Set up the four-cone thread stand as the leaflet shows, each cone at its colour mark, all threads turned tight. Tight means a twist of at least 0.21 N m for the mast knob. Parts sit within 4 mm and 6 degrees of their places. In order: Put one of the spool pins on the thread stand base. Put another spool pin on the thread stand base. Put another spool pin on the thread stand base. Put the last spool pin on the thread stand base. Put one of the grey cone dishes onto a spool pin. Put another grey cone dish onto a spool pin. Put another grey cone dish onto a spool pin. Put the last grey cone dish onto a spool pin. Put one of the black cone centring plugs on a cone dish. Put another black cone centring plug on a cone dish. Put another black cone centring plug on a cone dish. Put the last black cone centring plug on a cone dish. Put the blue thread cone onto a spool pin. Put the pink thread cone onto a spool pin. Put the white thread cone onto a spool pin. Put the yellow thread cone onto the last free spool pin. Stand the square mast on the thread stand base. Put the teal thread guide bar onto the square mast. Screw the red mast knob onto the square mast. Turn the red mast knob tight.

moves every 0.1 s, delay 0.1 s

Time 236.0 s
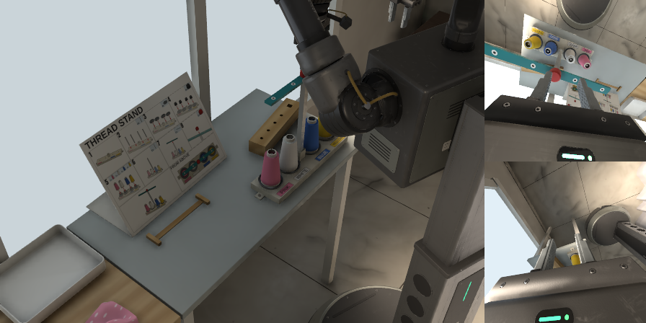C543 R625750680500600500565500424038e678661654 L547731594500600500445500416050e513628550

L504487465e494488473
L502491477e496492481
L502495487
L501497494
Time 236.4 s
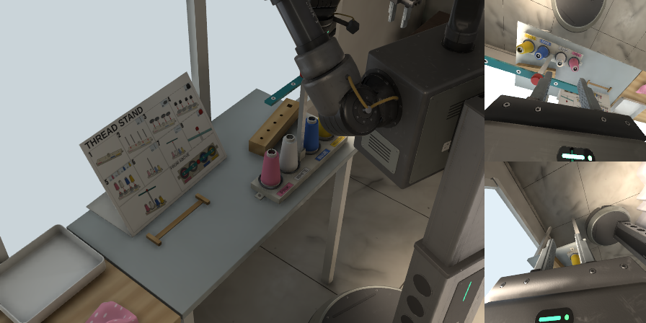C543 R625750679500600500565500424038e678661654 L548726580499600500445500416050e511623539

hold
hold
hold
hold
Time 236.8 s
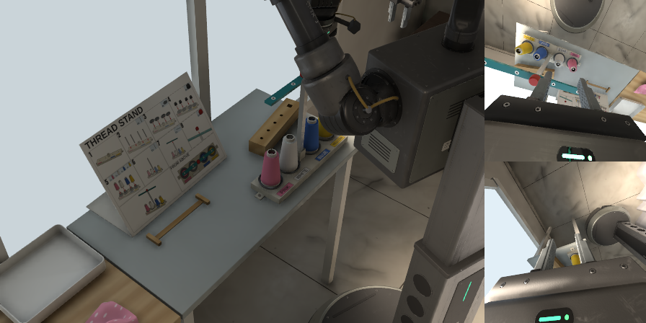C543 R625750680500600500565500424038e678661654 L549725578500600500445500416050e511622538

hold
hold
hold
hold
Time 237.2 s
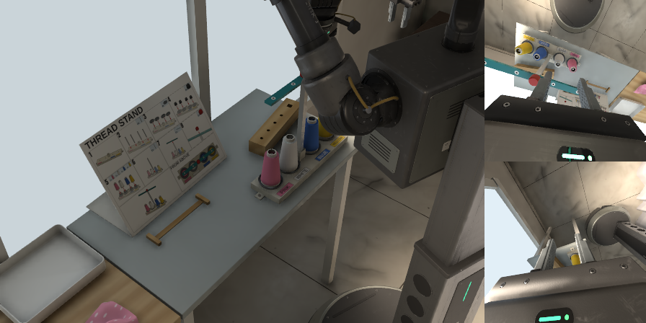C543 R625750679500600500565500424038e678661654 L549725578500600500445500416050e511622538

hold
hold
hold
hold
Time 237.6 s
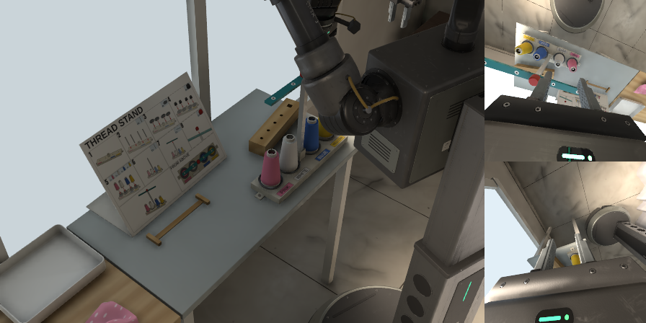C543 R625750680500600500565500424038e678661654 L549725578500600500445500416050e511622538

done
